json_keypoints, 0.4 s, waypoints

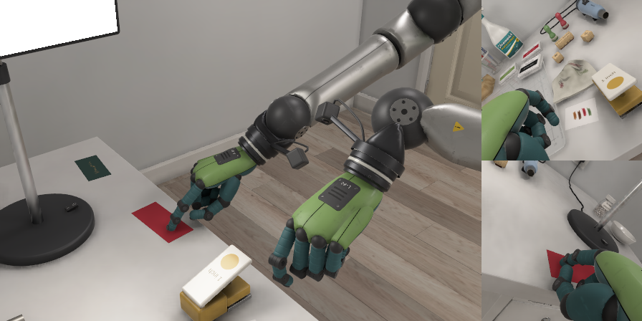R 772 -81 -8, 26 6 -96, 96 10 26, 0, tips 33 78 95, 29 111 122, 5 40 64, -10 38 59, -22 38 55. L 674 164 76, 11 4 -99, -89 -45 -11, 38, tips 16 -10 115, 15 -82 114, 6 -43 74, -10 -40 66, -22 -39 59. Camera 845 637 531, -16 -85 -50, -98 19 -2
{"right": {"points": [740.8, -88.4, 108.2, 761.9, -82.0, -10.1, 781.1, -80.0, -4.9], "thumb": [32.8, 78.0, 94.7], "index": [29.1, 110.5, 121.7], "middle": [5.4, 40.1, 64.2], "ring": [-10.1, 37.8, 58.9], "little": [-21.8, 37.7, 54.9]}, "left": {"points": [661.0, 159.3, 195.4, 648.3, 151.0, 72.9, 699.5, 176.8, 79.4], "thumb": [15.8, -10.2, 114.7], "index": [15.4, -82.3, 114.3], "middle": [6.2, -43.4, 73.9], "ring": [-9.8, -40.0, 65.7], "little": [-21.6, -39.0, 59.4]}}

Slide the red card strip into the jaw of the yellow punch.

{"right": {"points": [711.2, -63.8, 107.5, 732.4, -57.7, -10.9, 751.6, -55.8, -5.6], "thumb": [33.1, 77.9, 94.7], "index": [29.1, 110.2, 121.0], "middle": [5.4, 40.1, 64.1], "ring": [-10.1, 37.0, 59.5], "little": [-21.5, 37.7, 54.7]}, "left": {"points": [661.0, 159.1, 195.4, 649.4, 151.4, 73.1, 698.3, 176.1, 79.3], "thumb": [15.8, -12.2, 110.7], "index": [15.4, -81.3, 111.3], "middle": [6.7, -44.0, 74.4], "ring": [-9.8, -40.0, 65.9], "little": [-21.0, -38.2, 58.6]}}
